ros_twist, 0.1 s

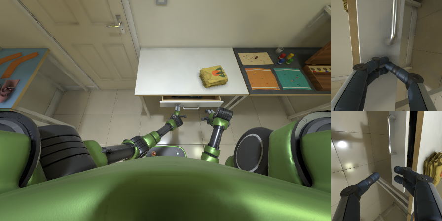R 404 -322 807, 62 2 -79, 79 3 62, 31, tips 0 -24 146, 12 24 146, -12 23 146. L 532 -109 700, 94 -15 -31, -31 5 -95, 0, tips 0 6 144, 12 -4 145, -12 -2 142. Base. Head 0 66. Camera 89 -1 1602, 41 0 -91, 0 -100 0

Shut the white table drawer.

right_twist: {linear: {x: 0.000, y: 0.000, z: 0.000}, angular: {x: 0.00, y: 0.00, z: 0.00}}
right_gripper: {position: 0.031}
right_thumb: {thumb_x: 0.000, thumb_y: 0.000, thumb_z: 0.000}
right_index: {index_x: 0.000, index_y: 0.000, index_z: 0.000}
right_middle: {middle_x: 0.000, middle_y: 0.000, middle_z: 0.000}
left_twist: {linear: {x: 0.078, y: 0.001, z: -0.005}, angular: {x: -0.02, y: -0.13, z: 0.01}}
left_gripper: {position: 0.000}
left_thumb: {thumb_x: 0.000, thumb_y: 0.000, thumb_z: 0.000}
left_index: {index_x: 0.000, index_y: 0.000, index_z: 0.000}
left_middle: {middle_x: 0.000, middle_y: 0.000, middle_z: 0.000}
cmd_vel: {linear: {x: 0.000, y: 0.000}, angular: {z: 0.00}}
head: {pan: 0.00, tilt: 0.00}
